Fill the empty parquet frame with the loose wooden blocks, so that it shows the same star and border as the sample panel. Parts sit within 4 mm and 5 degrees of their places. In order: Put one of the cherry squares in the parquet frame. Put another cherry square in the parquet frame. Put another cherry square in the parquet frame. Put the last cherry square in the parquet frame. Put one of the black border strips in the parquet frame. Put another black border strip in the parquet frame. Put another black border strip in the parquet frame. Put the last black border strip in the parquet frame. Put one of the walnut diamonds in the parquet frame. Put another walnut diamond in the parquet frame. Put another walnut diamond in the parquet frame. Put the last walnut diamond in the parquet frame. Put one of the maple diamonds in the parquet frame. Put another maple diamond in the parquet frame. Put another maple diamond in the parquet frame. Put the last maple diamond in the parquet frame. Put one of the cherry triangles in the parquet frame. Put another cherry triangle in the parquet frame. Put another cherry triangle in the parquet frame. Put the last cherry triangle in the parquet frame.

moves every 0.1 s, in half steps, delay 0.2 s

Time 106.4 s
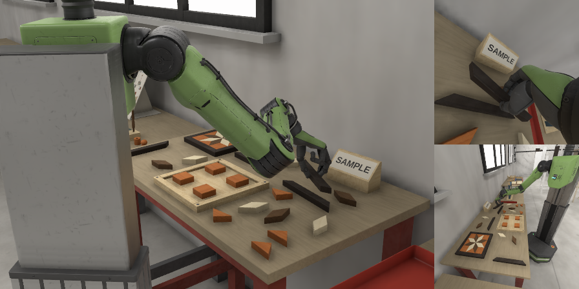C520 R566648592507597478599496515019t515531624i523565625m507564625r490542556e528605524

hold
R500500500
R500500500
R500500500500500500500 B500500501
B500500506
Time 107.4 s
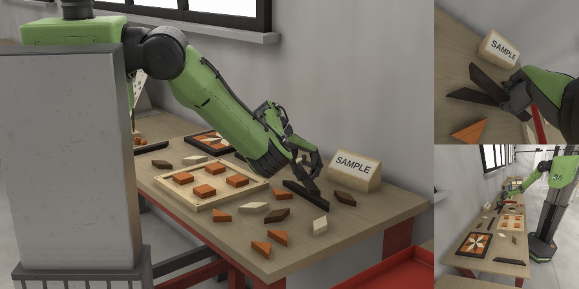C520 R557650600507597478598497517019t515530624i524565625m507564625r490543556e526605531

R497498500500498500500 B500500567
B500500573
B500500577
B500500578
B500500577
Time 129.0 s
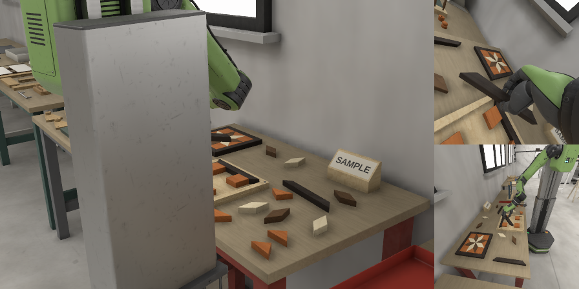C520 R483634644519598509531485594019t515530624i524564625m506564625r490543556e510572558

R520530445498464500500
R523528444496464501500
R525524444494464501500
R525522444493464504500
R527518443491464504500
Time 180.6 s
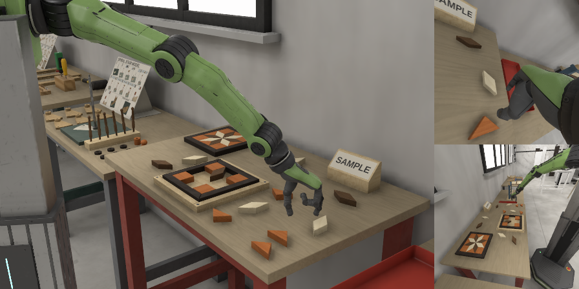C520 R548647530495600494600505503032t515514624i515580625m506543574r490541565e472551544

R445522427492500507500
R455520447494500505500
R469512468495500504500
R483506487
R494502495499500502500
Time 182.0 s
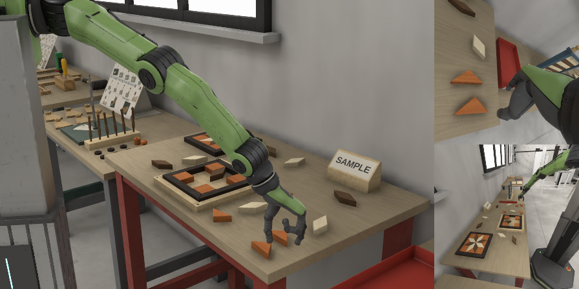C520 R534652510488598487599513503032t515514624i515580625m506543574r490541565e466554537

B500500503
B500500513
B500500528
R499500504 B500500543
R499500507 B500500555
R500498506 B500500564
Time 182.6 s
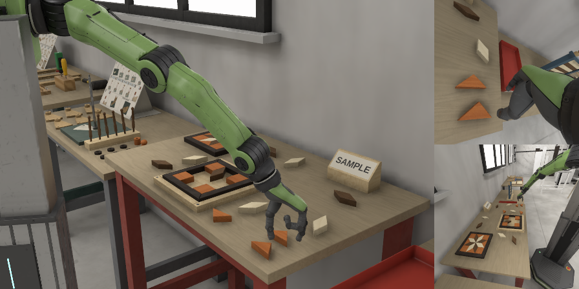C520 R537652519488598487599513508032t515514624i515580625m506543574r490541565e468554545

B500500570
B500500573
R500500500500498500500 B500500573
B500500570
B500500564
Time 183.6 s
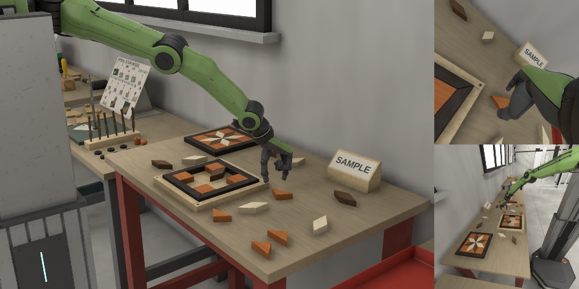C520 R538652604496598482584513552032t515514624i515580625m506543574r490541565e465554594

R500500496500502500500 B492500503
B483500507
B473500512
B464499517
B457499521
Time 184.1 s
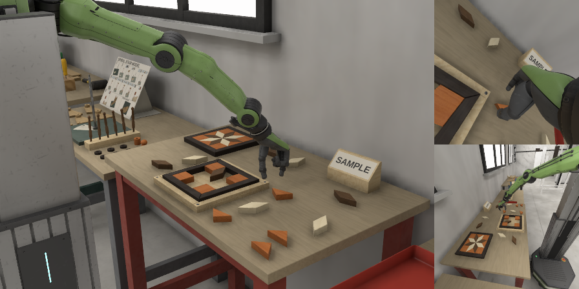C520 R539652605496598482583513554032t515514624i515580625m506543574r490541565e468554591

B450499523
B444499525
B438498529
R502502499 B434498532
B432498532
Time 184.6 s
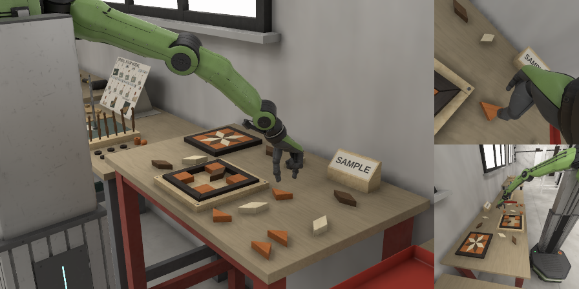C520 R550652599498598482578513561032t515514624i515580625m506543574r490541565e481554578

B431498532
B430498532
B431498532
B433498531
B437498530
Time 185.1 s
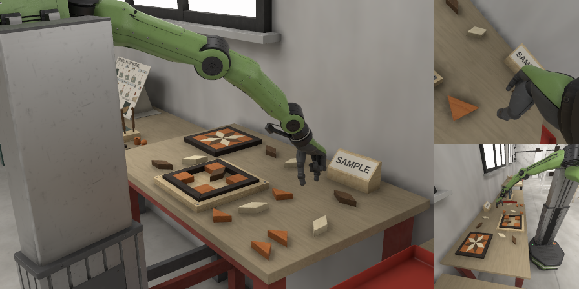C520 R567652592500598482570513570032t515514624i515580625m506543574r490541565e501554564

B442498527
B447498524
B454499520
B462499517
R500498500 B470499514
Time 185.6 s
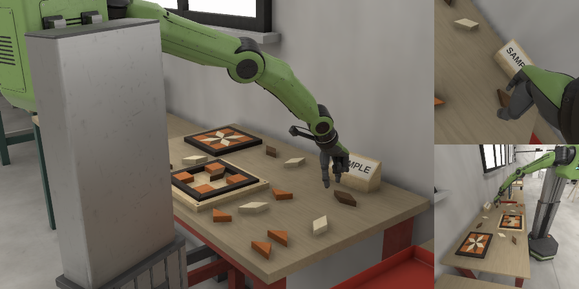C520 R582652589502598482562513577032t515514624i515580625m506543574r490541565e519554553

B479499510
B488500504
hold
hold
hold
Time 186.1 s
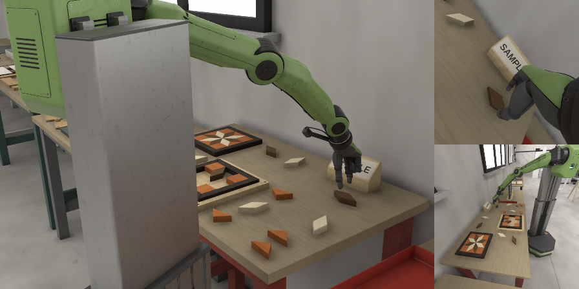C520 R589652587502598482559513580032t515514624i515580625m506543574r490541565e525554550

R498500500500500500500
hold
hold
hold
R498504500500500496500
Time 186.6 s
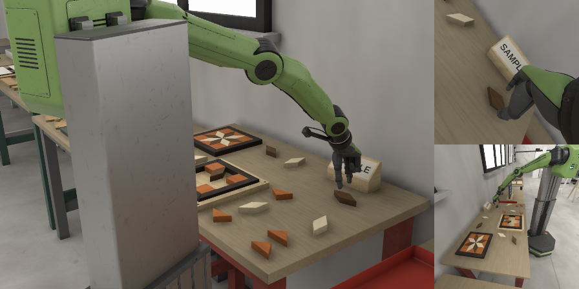C520 R588652587502598482559513580032t515514624i515580625m506543574r490541565e525554550

R500510500500502490500
R500516500500502480500
R500524500500502476500
R500534502504502482500
R500542500506502492500
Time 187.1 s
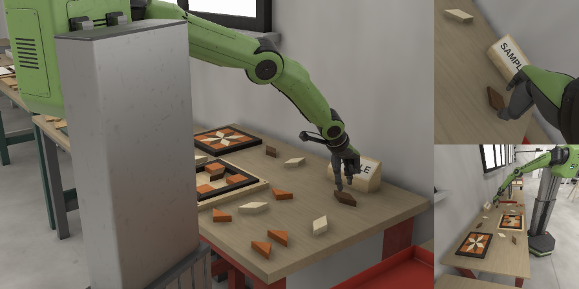C520 R588655587512598482561507579032t515514624i515580625m506543574r490541565e525554550

R500534500
R498522500502500498500
hold
R500502498500500500500
hold
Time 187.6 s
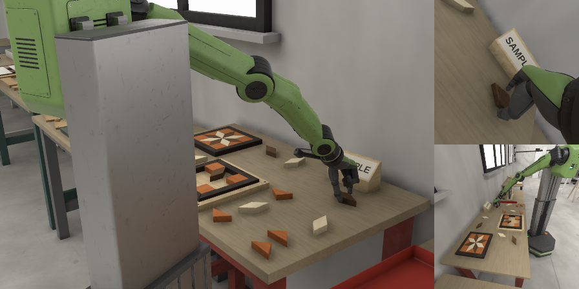C520 R588663588518597485562500579032t515514624i515580625m506543574r490541565e519566549

R500500500t500509500i500491500
Rt500513500i500488500
Rt500512500i500487500
Rt501503499i501496499
Rt501507498i502492498m500500498r500500498
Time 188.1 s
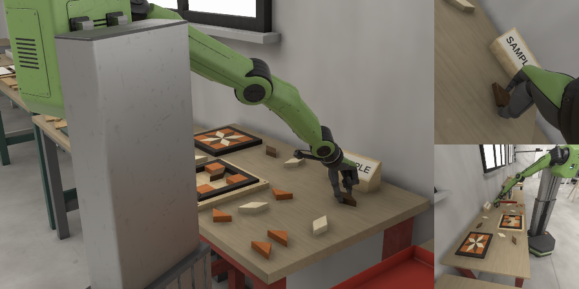C520 R589663588518597485562500579020t515522625i515571626m506543574r490541565e519566549

Rt501514496i502486496m500500497r500500497
Rt501515497m500500497
Rt501515497i501485497m500500497r500500497
Rm500500497r500500497
Rm500500497
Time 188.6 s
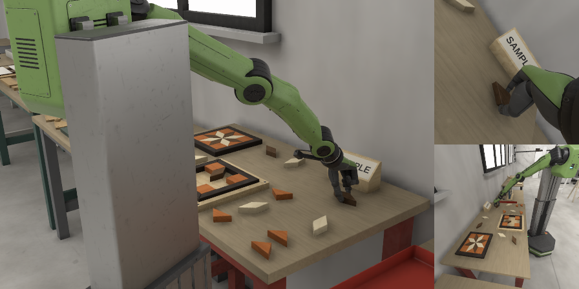C520 R589663588518597485562500579018t515524624i515570625m506543571r490541563e519566549

Ri502485496m500500497r500500497
hold
Rm500500497r500501497
R500500498
Rm500500497
Rm500501498r500501499
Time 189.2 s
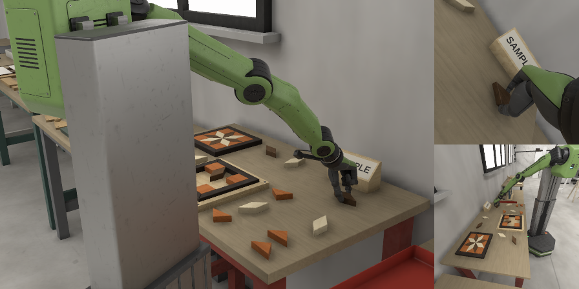C520 R589663588518597485562500579018t515523624i515569625m506543566r490541557e519566549

hold
hold
R500492500
R502484502498500500500
R508466506
R512452516498500496500
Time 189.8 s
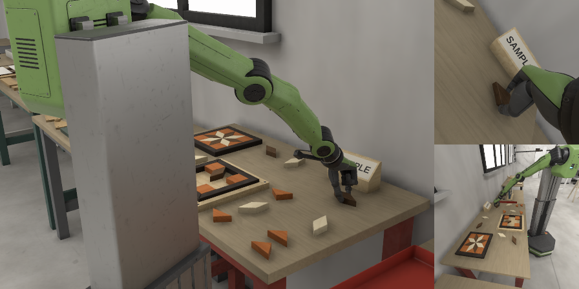C520 R589662588518597485562501579018t515523624i514569625m506544563r490542556e521564549

R520442540502500488500
R523444560506500482500
R509460568510502476500
R491478564512504472500
R476490550512504472500
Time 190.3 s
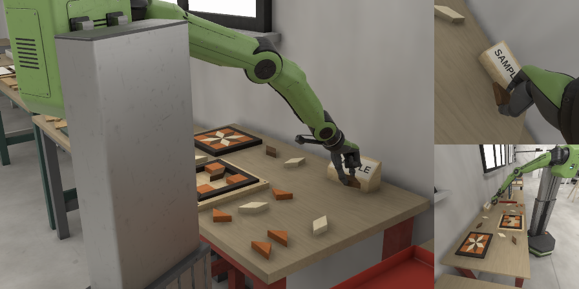C520 R594649597528595487562493578018t515523624i514569625m506544563r490542556e524552555

R468494538512504474500
R458496526510504478500
R450496518510504480500
R440498511510504480500
R428500505508504482500
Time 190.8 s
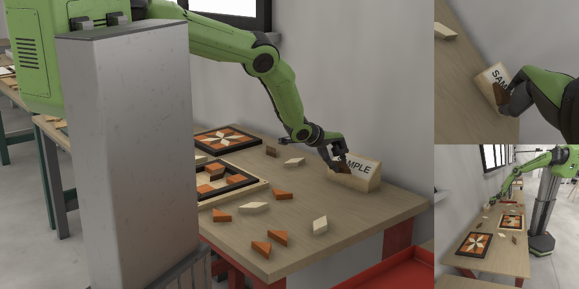C520 R586646609549587495560470574018t515523624i514569625m506544563r490542556e523551560

R416500499508504488500
R406500493508502492500
R402500485506502496500
R400500481504500498500
R400498479504500502500
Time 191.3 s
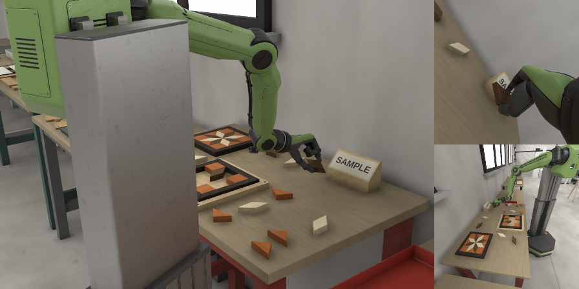C520 R564646609559581500558457570018t515523624i514569625m506544563r490542556e522550563

R402496475502500504500
R404496469502500508500
R406500467500498512500
R412508463496498518500
R422516461496498524500
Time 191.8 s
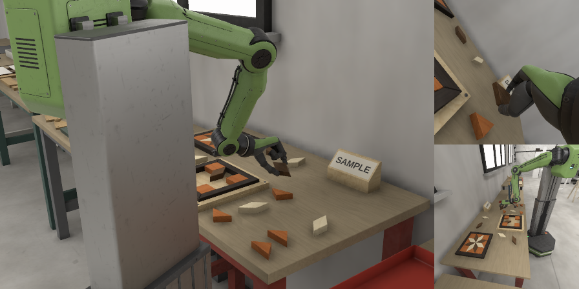C520 R537645602556583503559458568018t515523624i514569625m506544563r490542556e522550563

R442520469496500522500t500515496m500501499r499501499
R466518478496500516500
R484512488
hold
hold
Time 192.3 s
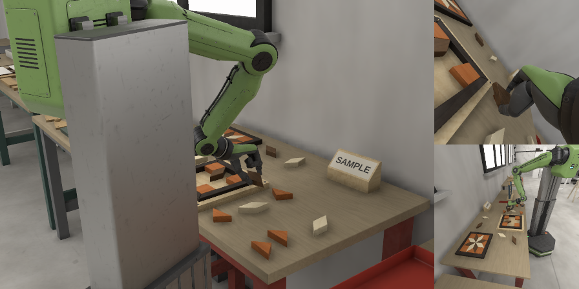C520 R521649594541591500565470570019t514523624i514569625m506545563r489543555e522551561

hold
hold
B501500499
B505500494
B513500485
B524499473
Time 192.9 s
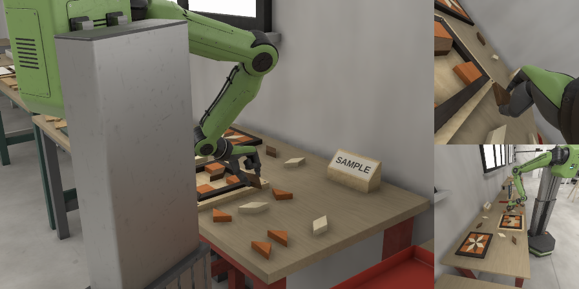C520 R521650593541591500565471570019t514523624i514569625m506545563r489543555e522551561

B534499462
R496500502 B543498453
R498500500 B550498445
R500500500500500500500 B556497437
R500500500 B561496432
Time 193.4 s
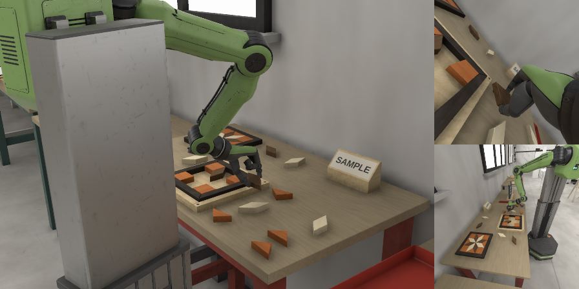C520 R522649592540591494575471560019t514523624i514569625m506545563r489543555e518551559

B566496427
B568495426
B569495424
B568495426
B567495429
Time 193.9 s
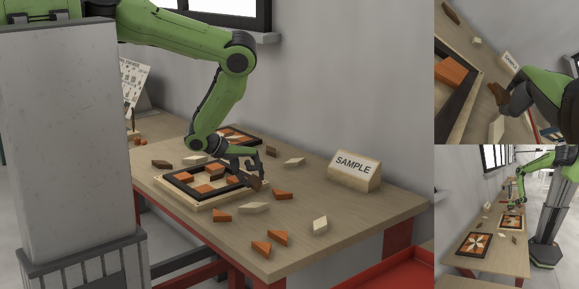C520 R522649589537591483588471537019t514523624i514569625m506545563r489543555e510551559

B563496432
B558496437
B552497443
B544497452
B536498462
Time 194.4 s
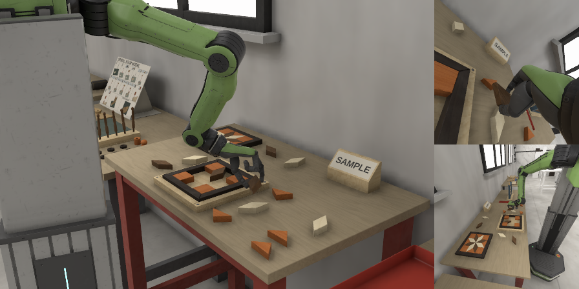C520 R521649587532591474595471513019t514523624i514569625m506545563r489543555e502551561

R500500497 B527498472
B517499483
R499500501 B507499492
B501499488
B499499473
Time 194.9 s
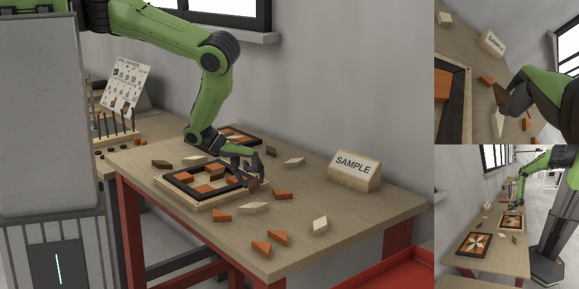C520 R521650587529591471596471505019t514523624i514569625m506545563r489543555e499551563

R501500493 B500499459
B500499457
B500499470
R499498504t502515497
hold
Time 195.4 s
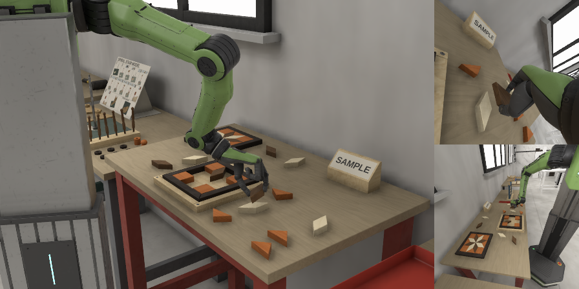C520 R523650570526591468595471493019t514523624i514569625m506545563r489543555e498551549

hold
R499500502
hold
hold
R490490510 B500500500
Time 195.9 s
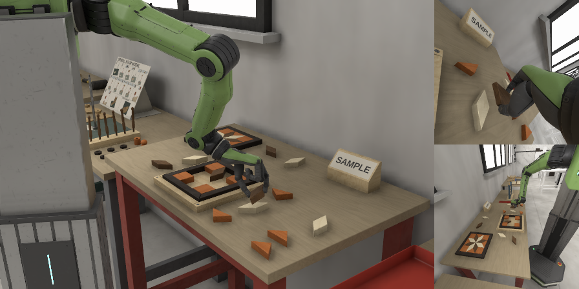C520 R523649571526591468595471494019t515523624i515569625m506545563r489543555e498551549

R479482524500498497500
R462476541
R445478556502500501500
R435490566505502507500
R433502569507504511500
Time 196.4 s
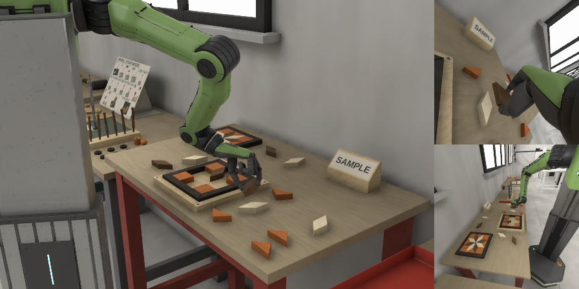C520 R515645579526591469595470494019t515523624i515569625m506545563r489543555e497553551

R433506572506506512500
R433506572506506515500
R433506572508506516500
R433508569508508516500
R437516567506508518500
